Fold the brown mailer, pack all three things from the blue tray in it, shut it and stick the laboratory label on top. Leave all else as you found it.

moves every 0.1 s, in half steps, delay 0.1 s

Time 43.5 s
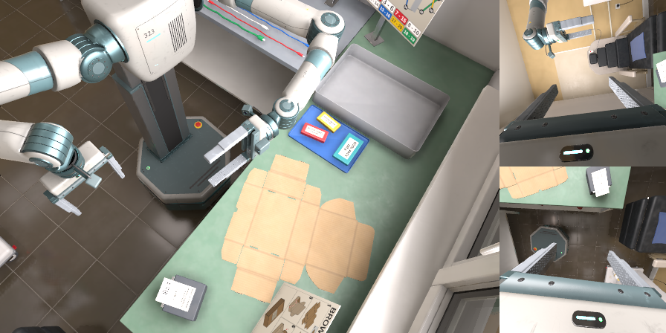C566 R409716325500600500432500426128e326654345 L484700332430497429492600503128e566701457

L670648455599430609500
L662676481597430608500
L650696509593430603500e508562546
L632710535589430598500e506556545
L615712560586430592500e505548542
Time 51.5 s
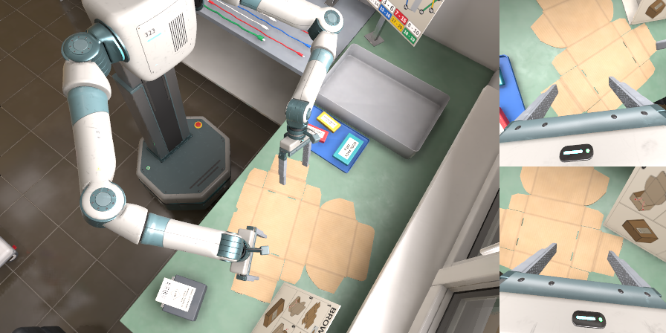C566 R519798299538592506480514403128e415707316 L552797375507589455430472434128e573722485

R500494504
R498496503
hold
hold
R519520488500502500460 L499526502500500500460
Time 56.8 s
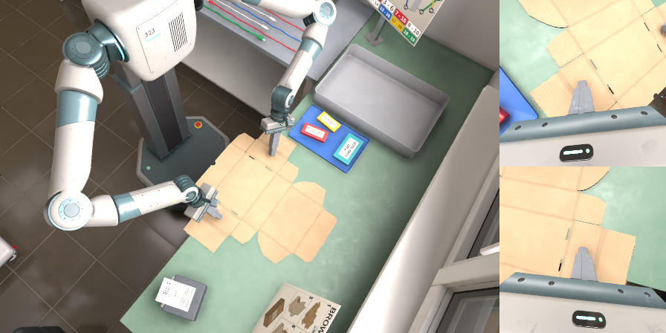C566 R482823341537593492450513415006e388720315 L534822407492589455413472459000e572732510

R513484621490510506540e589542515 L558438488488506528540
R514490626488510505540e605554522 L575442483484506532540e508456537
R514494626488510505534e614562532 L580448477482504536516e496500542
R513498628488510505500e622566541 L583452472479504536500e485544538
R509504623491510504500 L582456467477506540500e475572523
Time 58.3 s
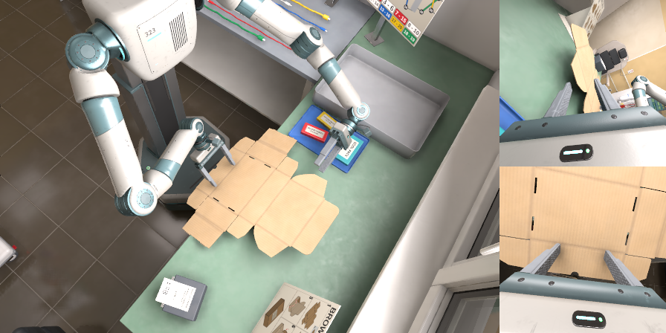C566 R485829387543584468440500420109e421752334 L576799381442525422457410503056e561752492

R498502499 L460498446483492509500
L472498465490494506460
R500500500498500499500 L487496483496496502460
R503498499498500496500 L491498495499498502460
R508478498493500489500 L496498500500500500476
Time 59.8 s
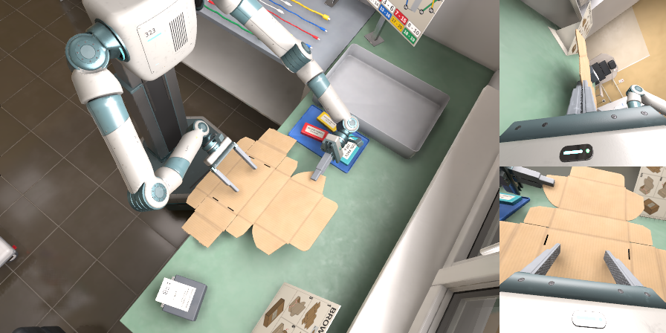C566 R509818376571548448441500419109e429754339 L570799369446512417459410513002e553761486

R505526496 L479492513480494458500
R499528497 L481492512486496469500
R498530499
L494496503497500494500
R496520500
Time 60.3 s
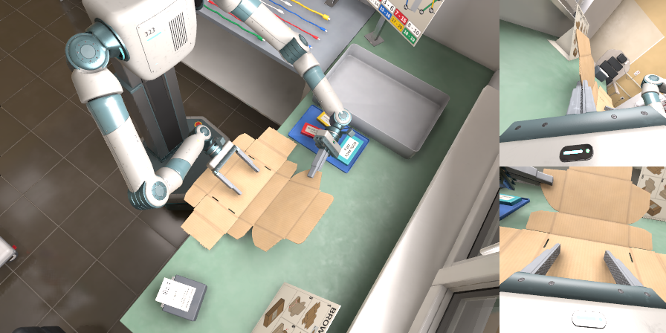C566 R511821375573544447441500419109e429757341 L567798372454516413438424519002e553765498

hold
L500494500
hold
hold
L477470519481506482500
L455446538459510462500e486522556
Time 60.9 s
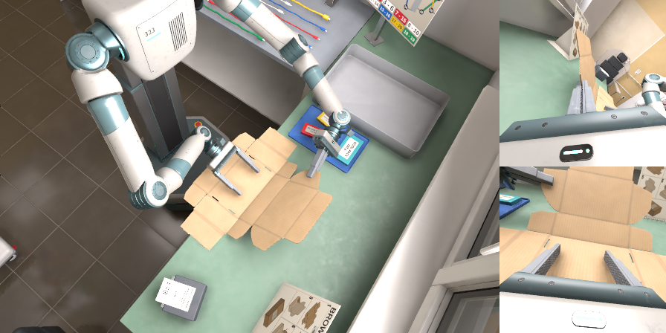C566 R511822375573543447441500419109e429757341 L567798372454516413437425520002e552765499

L435432557444514449500
L425434565440518444500
L419446568441522442500
L415458571444524442500e467530545
L412472571445524440500e469526545
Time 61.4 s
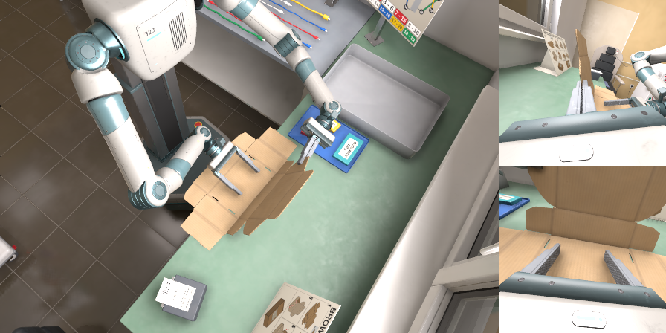C566 R511822375573543447441500419109e429758341 L556788380451504413421457543002e546772512

Re504498500 L410484575446522438500e469522545
L407498576448522438500
L407512576449522436500
L409526572451522432500
L413540570451520432500e469518542
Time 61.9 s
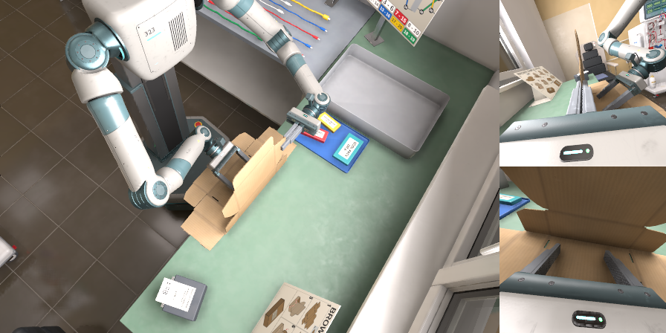C566 R512822375573543447441500419109e429757341 L536784397437497423424522561002e538777523

L418554566454518432500
L423562561456516433500
L440558548465514445500
L458544533476510463500
L484514512491506488500
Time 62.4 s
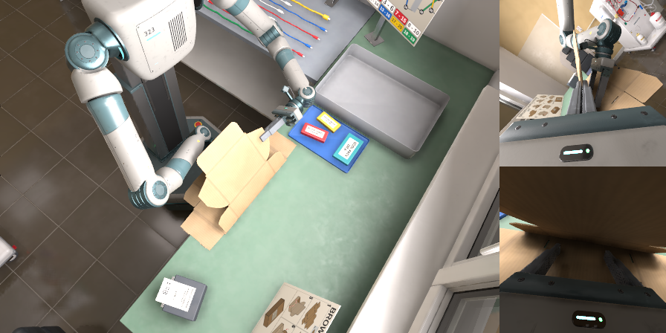C566 R511822375573543447441500419109e429757341 L519794410430508429455572553002e530781534

L508488491507502511500
L537460468526498538500
L561440447539494560500e546480446
L580438431548488572500e551478437
L592446422552484577500e548476433
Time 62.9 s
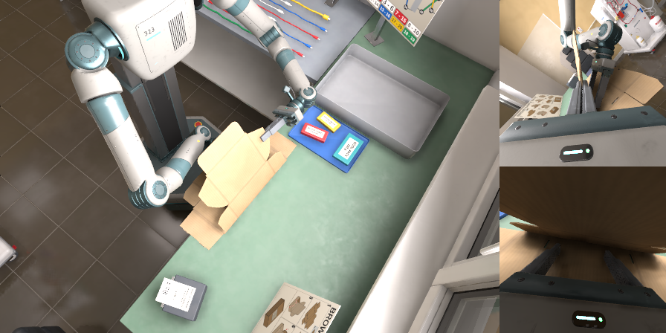C566 R511822375573543447441500419109e429757341 L522791408429505429448563557002e532780531

L598462416557484577500e548474426
L601478413558486575500e548470417
L605494411561490575500
L601506413559494569500
L573510438542496550500
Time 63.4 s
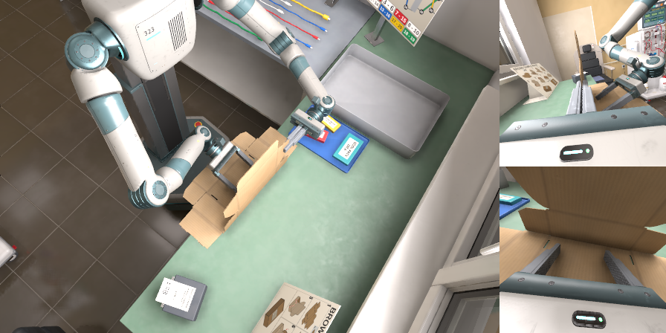C566 R511822375573543447441500419109e429757341 L543783391436496424424501564002e543774515

L541506466
L514498487
hold
hold
hold
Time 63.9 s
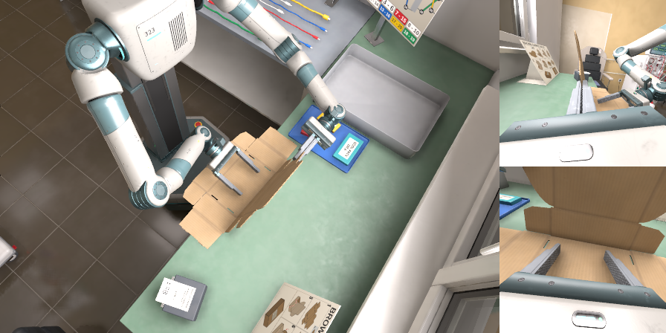C566 R511822375573543447441500419109e429757341 L552785384437496422426472561002e547771505

L503492499498498499540
L507494504499500497540
L516500523506504490540
L530504543513508482522
L537508563523510469500
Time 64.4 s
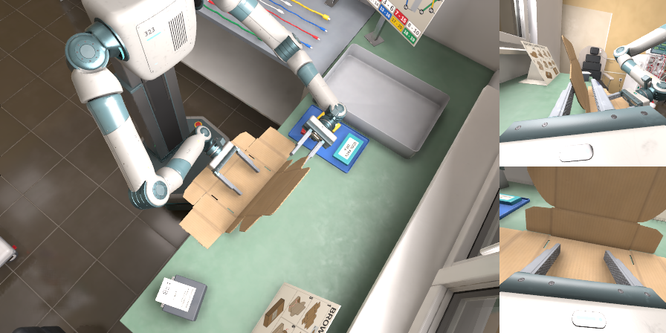C566 R511822375573544447441500419109e429757341 L553784385437498422426473561056e548770506

R493514500 L532516572531512458488e562428557
R492504502 L510528571541512445500
R485494505503502506500 L483538562549514436500
R467484518506502510500e497492494 L451550548552514431500
R442478536509502517460e495494493 L430558533553514429500
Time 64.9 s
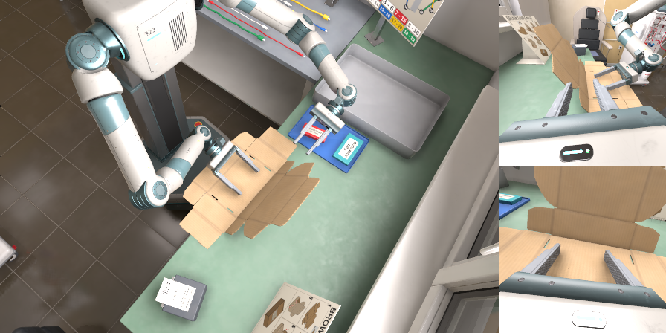C566 R511822376572545447441500419109e429757341 L557789398436536432423481561052e559756519

R412480555514504524460e489502498 L412566511548512433500
R390488573517504531460e487516506 L405568488543510442500
R379496580519504534460e484524512 L401570463536506449500
R376500585519500534460e484528516 L401572444531504458500
R376502585520498537470e483530518 L401572431528502463500
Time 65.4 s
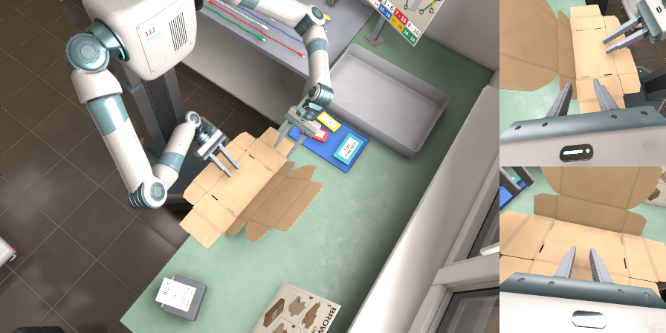C566 R493819387562561451440497420029e427759341 L540803399459581458423494563052e566746513

R377506584520494537500e483530520 L404572426525502468500
R389518574518492533500e480530518 L415568427523502472500
R409534560512492528500e480530518 L427564434519500476500
R443556534505492519500e478520510 L448554451513500482500
R476572509501494510500e478512501 L465544468
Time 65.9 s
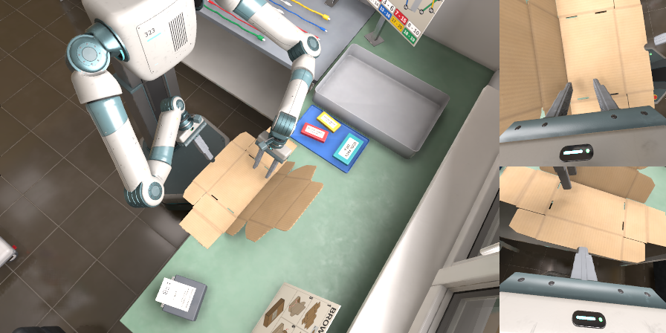C566 R469822402546580462444493417000e423765345 L521819384478594475423499564052e559752482

R508572482495496501500e483500493 L483534485503500495500
R532558465491496495500e493492489 L493526496
R539526460491498492500e500484484 L496520500
R535494465493498492500e506478482
R521460475e508474479
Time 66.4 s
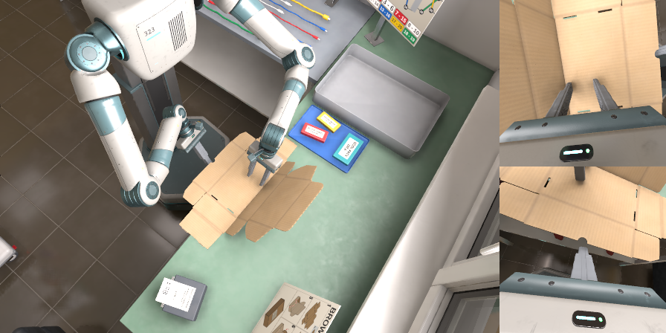C566 R470834400546580461447489416000e420766345 L517824380483596479423500564052e554754474

R511436485e510472478
R510422487503500499500e511466474
R515418483505498499500e510456467
R521420480512498500500e503442455
R527426474517496503500
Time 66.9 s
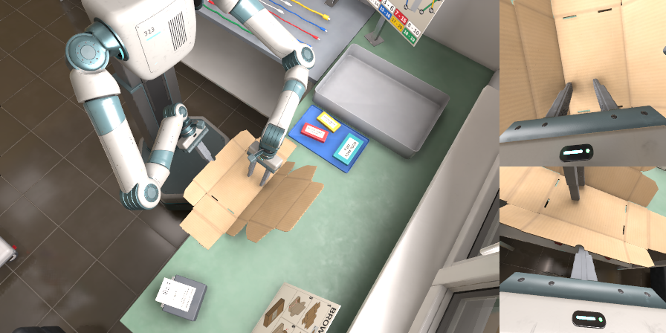C566 R474823396548579462448490415000e422760340 L517824380483596479423500564052e554754474

R536438466523494504500 L496520502
R544450461529494505500
R549464457534494506500e451400432
R555476453535492507500e450400439
R557494450534492508500e457410451
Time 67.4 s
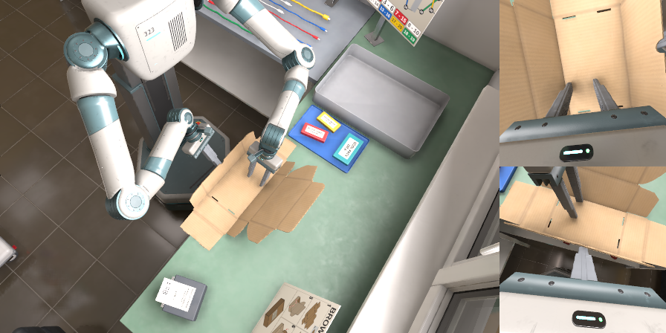C566 R480812390546586476451501413000e417743327 L517824379483596479423500563052e554754474

R557508450533494510500e468424463
R551516456530496513500e484444477
R537518468523496511500e496462486
R502502492
R463488516503500499500
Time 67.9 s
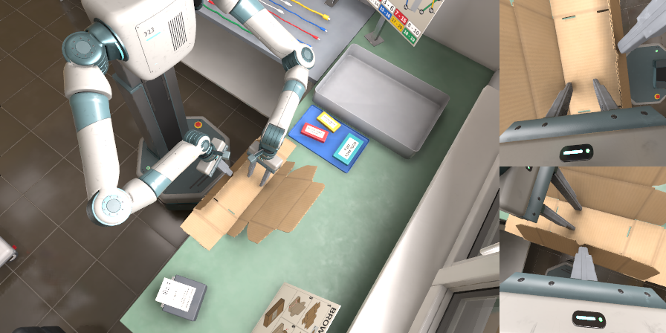C566 R492812381537593501454519413000e411728320 L517824379483596479423500563052e554754474

R428490532
R408502539
R401520539502500504500e445524503
R404528534505498507500
R432524525
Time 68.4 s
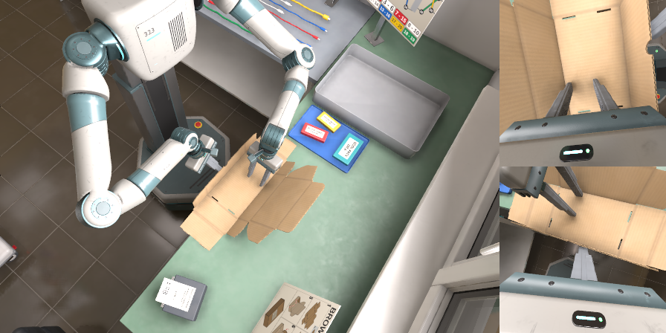C566 R479812386537593502454520414000e403730319 L517824379483596479423500563052e554754474

R462514513
hold
hold
hold
hold
hold
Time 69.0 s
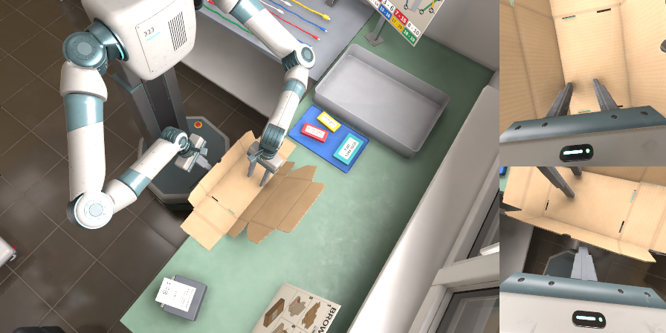C566 R470815388535594504454521413000e397732319 L517824379483596479423500563052e554754474

R500500500
hold
R501500498
hold
R500500500
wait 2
R468504463492474498500
R438508424484448495500e397428477
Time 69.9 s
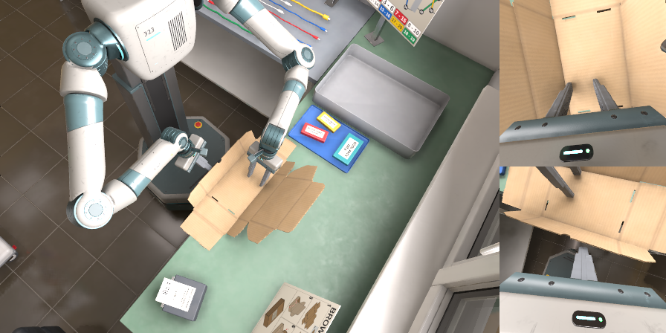C566 R470815388535594504455521413000e397732319 L517824379483596479423500563052e554754474

R415510395479428492500e363400478
R413508391479424492500
R432500398484434495500e385414498
R460492405488448500500e417436503
R499482418496466507500e473454498
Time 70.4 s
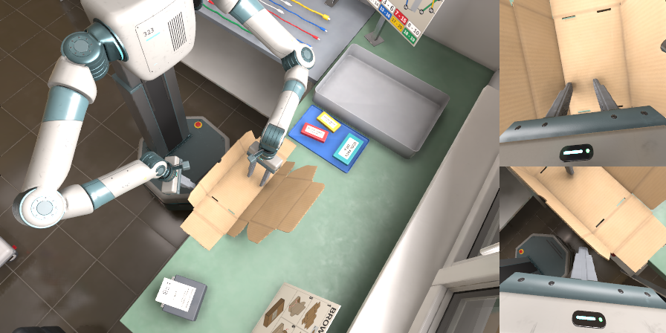C566 R454817366536593509502509400000e373715316 L517824379483596479423500563052e554754474

R532476433501480514500e530458488
R559478451507490520500
R575484467509496524500
R584492487510498522500
R588500505511498518500
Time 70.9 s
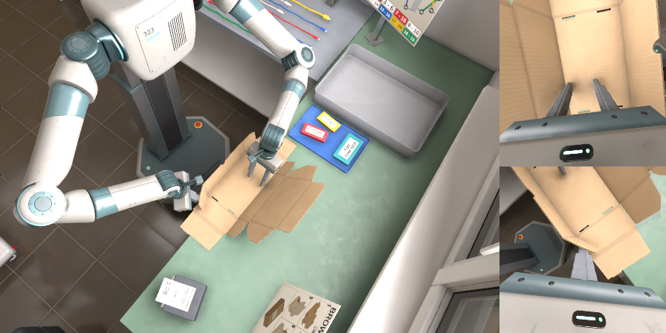C566 R463813354523596516513513402000e378706314 L517824379483596479423500563052e554754474

R583510525507498511500
R576520540505498507500e606516504
R562528557e594524509
R547532571e579532511
R521536579e557540513
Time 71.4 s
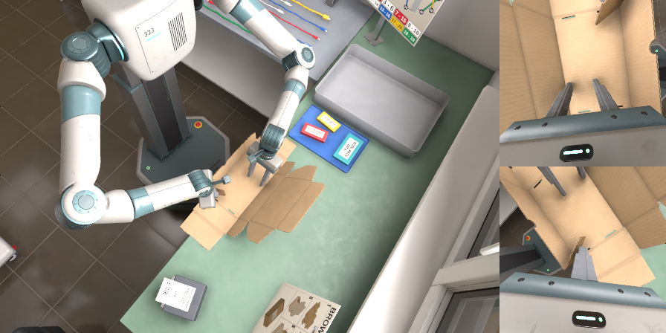C566 R479817361515597520513519403000e402707314 L517824379483596479423500563052e554754474

R503534578e540540512
R494524554
R495512529
hold
hold
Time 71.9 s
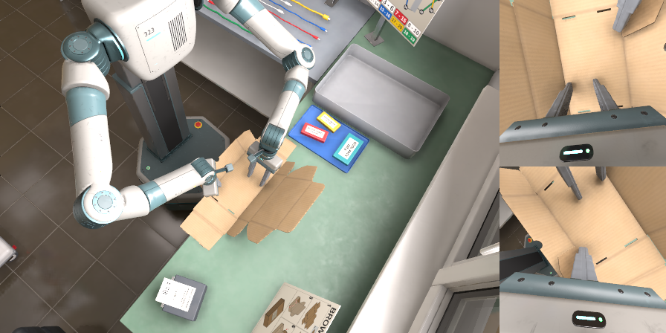C566 R480821372516597520513518402000e410713316 L517824379483596479423500564052e554754474

hold
hold
R502500501
R501496491
R497480466504500498500
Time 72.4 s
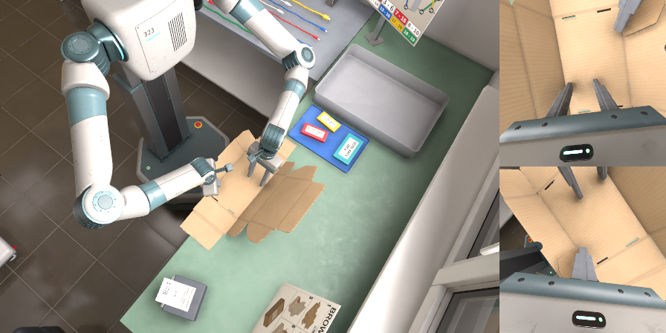C566 R480821373515597520513518403000e411713316 L517824379483596479423500564052e554754474

R489466436505502496500
R473460415506502494500
R458464409507500492500
R454474399511500485500e386474494
R462486390513502478500e386490501
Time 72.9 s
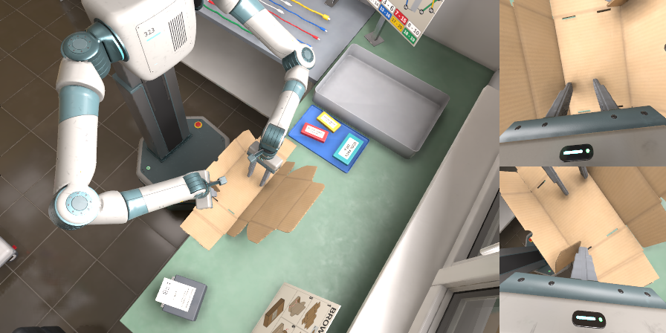C566 R475815358519595524513522403000e398707313 L517824379483596479423500564052e554754474

R488496377516502477500e409508505
R514502369516502477500e449532507
R541506366517500480500e492546507
R558510369517500482500e528560507
R576514382516498484500e565566508
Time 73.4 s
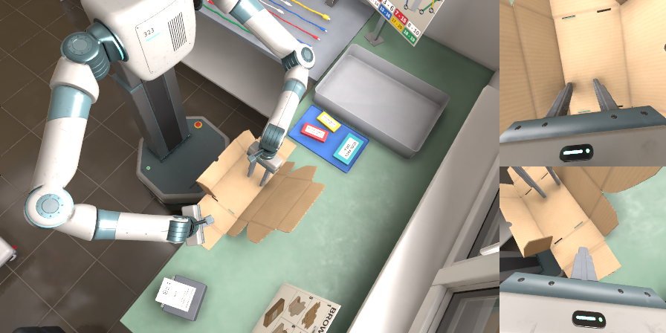C566 R476815331533588535516531406000e382710314 L517824379483596479423500564052e555754474

R589520395514500485500e593570510
R596524419513500486500
R594526446512500488500
R581520487513500486500
R567514520515500486500
